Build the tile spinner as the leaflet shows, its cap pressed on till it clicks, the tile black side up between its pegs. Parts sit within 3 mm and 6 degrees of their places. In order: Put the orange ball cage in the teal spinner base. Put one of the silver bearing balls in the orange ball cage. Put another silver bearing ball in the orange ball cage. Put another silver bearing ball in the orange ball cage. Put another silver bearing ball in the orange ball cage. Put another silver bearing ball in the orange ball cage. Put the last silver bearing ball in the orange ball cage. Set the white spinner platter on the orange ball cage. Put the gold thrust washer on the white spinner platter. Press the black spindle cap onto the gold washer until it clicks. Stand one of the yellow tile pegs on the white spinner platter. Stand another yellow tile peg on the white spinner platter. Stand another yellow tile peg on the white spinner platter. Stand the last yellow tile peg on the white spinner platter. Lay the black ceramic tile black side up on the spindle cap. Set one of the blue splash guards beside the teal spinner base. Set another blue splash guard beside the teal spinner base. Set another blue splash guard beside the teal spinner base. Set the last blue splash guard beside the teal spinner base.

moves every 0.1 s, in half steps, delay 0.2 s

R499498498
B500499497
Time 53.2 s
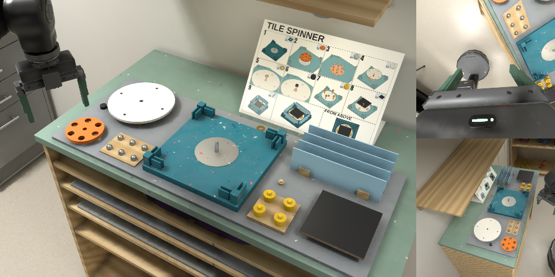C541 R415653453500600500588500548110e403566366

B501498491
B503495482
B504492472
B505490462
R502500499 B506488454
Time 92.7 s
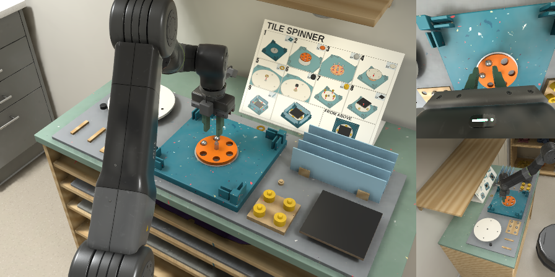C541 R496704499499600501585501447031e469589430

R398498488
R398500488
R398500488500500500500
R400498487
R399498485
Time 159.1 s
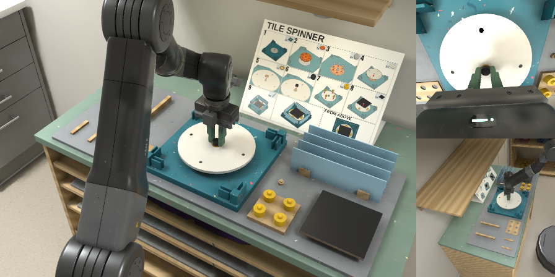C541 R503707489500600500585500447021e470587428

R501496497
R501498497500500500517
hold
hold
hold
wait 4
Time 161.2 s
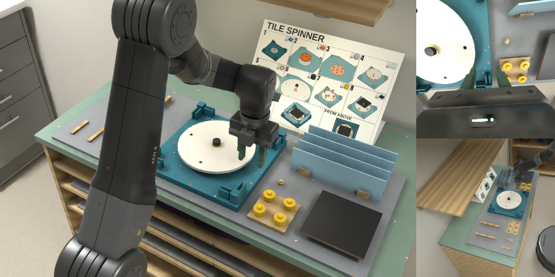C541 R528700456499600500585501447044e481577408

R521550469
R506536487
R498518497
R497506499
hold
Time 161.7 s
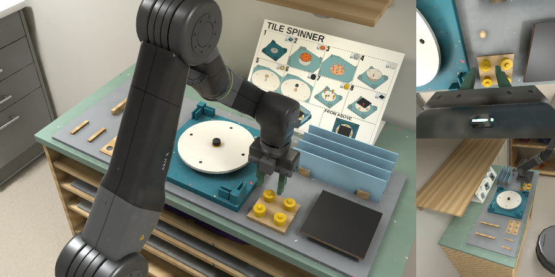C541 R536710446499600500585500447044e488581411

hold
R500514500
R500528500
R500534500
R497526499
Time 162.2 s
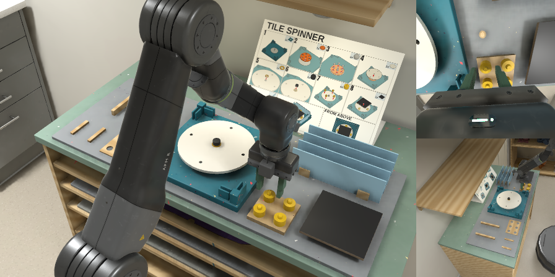C541 R536714447500600500585500447044e490583413

R496514498
hold
R499500498
R499500498500500500460
R499498498500500500460
R499498498500500500460
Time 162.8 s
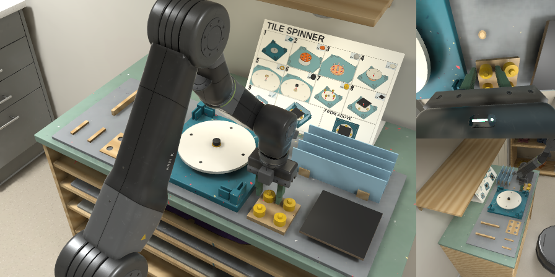C541 R536718447500600500585500447044e491584415

R499498498500500500465
hold
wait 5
R498480501
R498458501
R497428502
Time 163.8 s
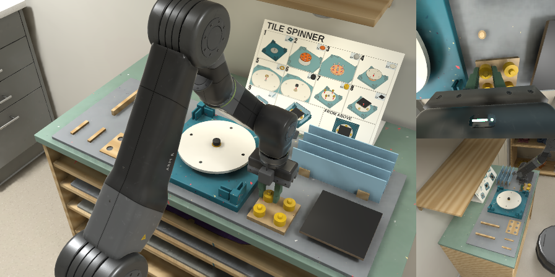C541 R536718447500600500585500447028e491584414

R494412510
R487414533
R478430557
R470456580
R464480590
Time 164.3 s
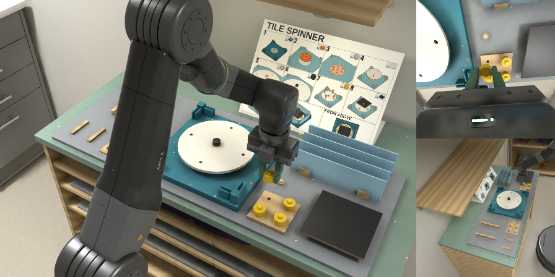C541 R534698452500600500585500447028e482577407

R463496596
R463498596
R465498595
R465498595
R465498595
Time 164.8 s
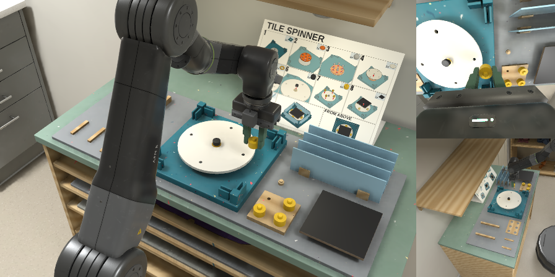C541 R525694477500600499585500447028e478582419

R464498593
R466500589
R470500580
R479506551
R491512524
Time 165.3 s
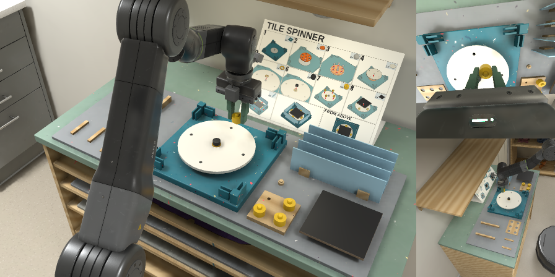C541 R516694502500600499585500447028e475592433

R497510506
hold
hold
hold
hold
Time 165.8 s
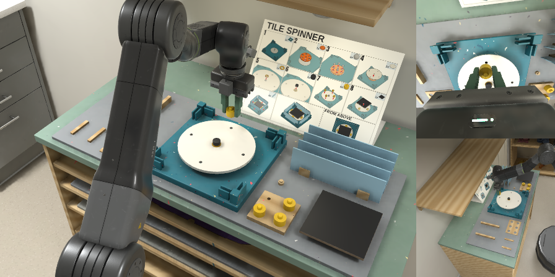C541 R514696507500600500585500447028e474594435

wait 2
R500518496
R500536496
R501542495
R502534496
R501526497
R498518497
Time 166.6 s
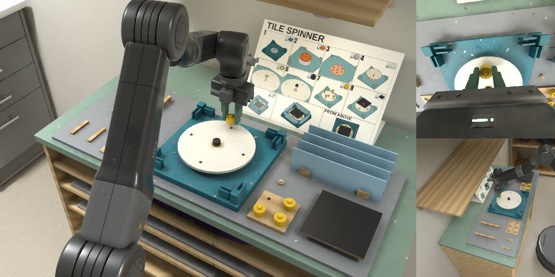C541 R514704507500600500585500447028e475596438

R499508498
hold
hold
hold
R501502497
R501508497502500499516
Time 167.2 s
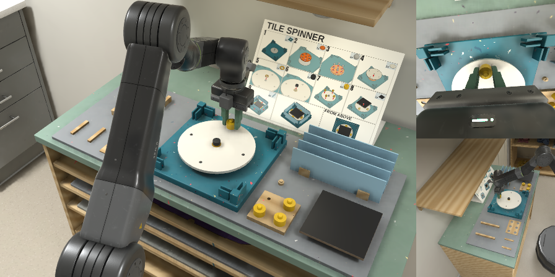C541 R514707507500600500585500447028e476598439

hold
hold
hold
hold
hold
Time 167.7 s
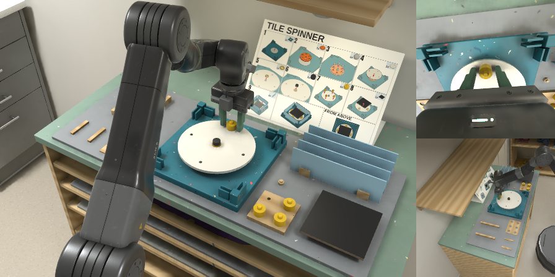C541 R514708507500600500585500447044e476598439

R501478497
R502458492
R516454463
R533466430
R545480409
R548492403
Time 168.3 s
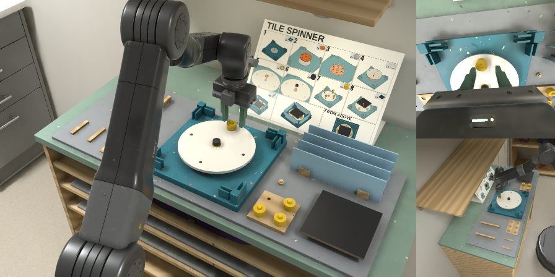C541 R518700499500600501585500447044e477591432

R549498402
R548500400
R548500400
R548498400
R548498400
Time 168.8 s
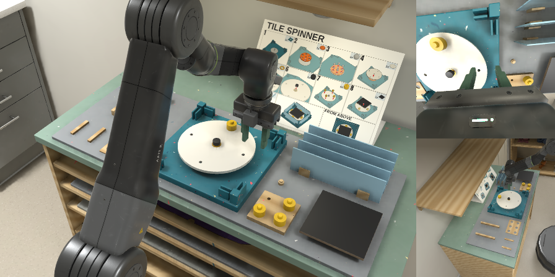C541 R531700474500600501585500447044e482583419

R548498400
R547500401
R546506404
R539528420
R528550440
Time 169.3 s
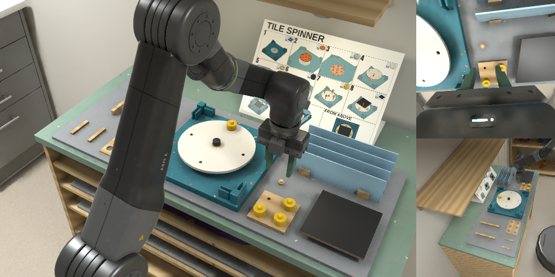C541 R544700447500600501585501447044e488579406

R513550467
R504536486
R499518498
R497506499
hold
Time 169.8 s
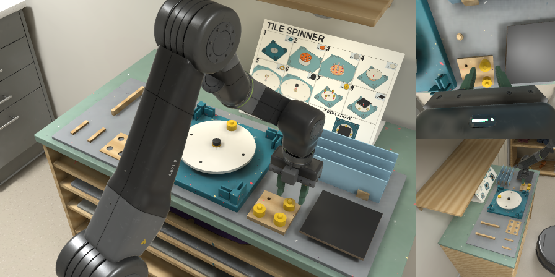C541 R548711439500600500585500447044e495582408

hold
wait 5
R498514501
R498530501
R498534501
R497528499
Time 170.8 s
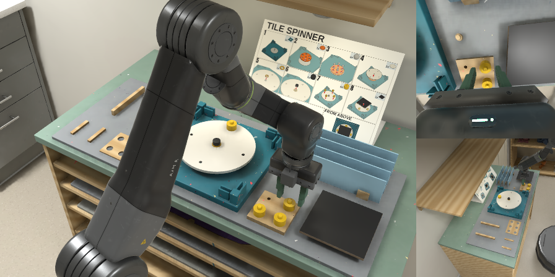C541 R548714440500600500585500447044e496584409

R497516499500500500500
hold
hold
R497498499500500500460
R499498498500500500460
R499498498500500500460
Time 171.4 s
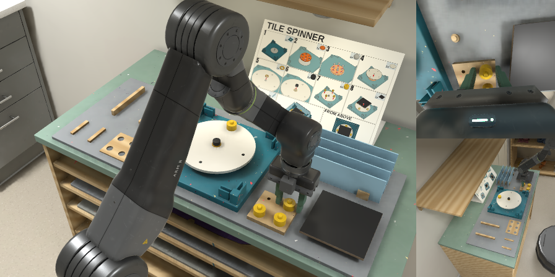C541 R547718440500600500585500447044e498586411

R499498498500500500464
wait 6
R497476499
R497448499
R491418505
R483404515
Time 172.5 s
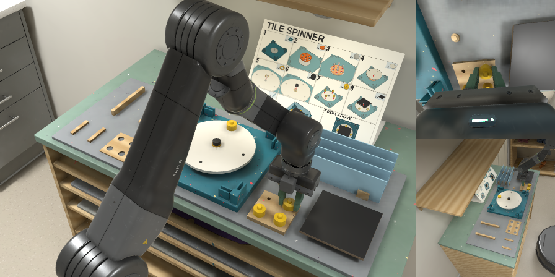C541 R547715440500600500585500447028e496583409

R461414536
R440438556
R426468571
R420488577
R416498579
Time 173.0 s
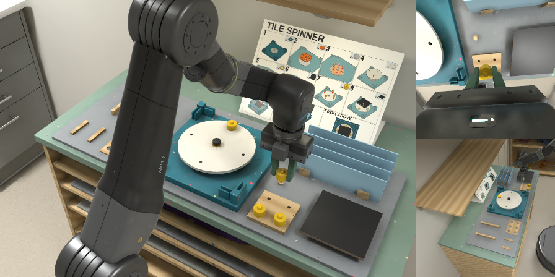C541 R538695449500600500585500447028e482576405

R416500579
R418500578
R418498578
R418498578
R417500576
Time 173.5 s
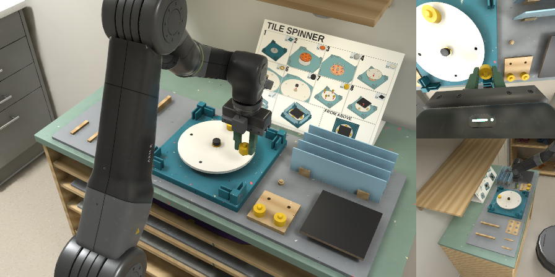C541 R516694470500600499585500447028e472577413

R418500578
R420498577
R422498573
R428500567
R451508547
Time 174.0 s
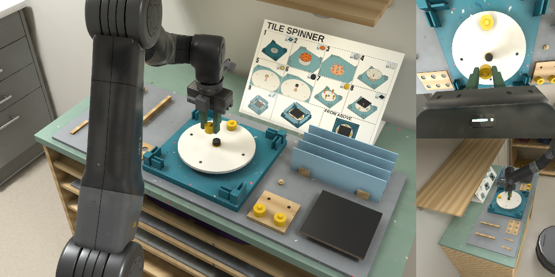C541 R495694491500600500585500447028e463582424

R474514522
R492508507
R498502501
hold
hold
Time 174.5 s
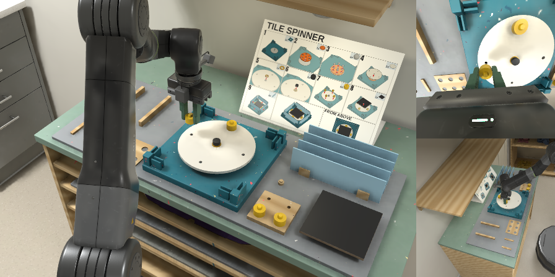C541 R485696501500600500585500447028e460585428

hold
hold
hold
R501498495
hold
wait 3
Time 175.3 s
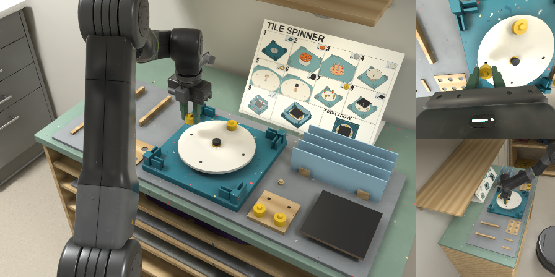C541 R485697500500600500585500447028e460585428

R501498497
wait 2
R501516497
R500534496
R500540496
R500534496
R501526497
R501516497
R499506498
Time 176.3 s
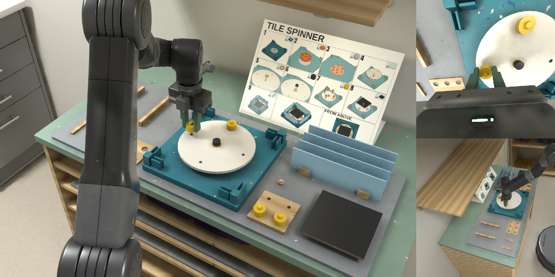C541 R485705500500600500585500447028e461588432

hold
hold
R501498497
R501500497
R501504497
R501506497500500500516
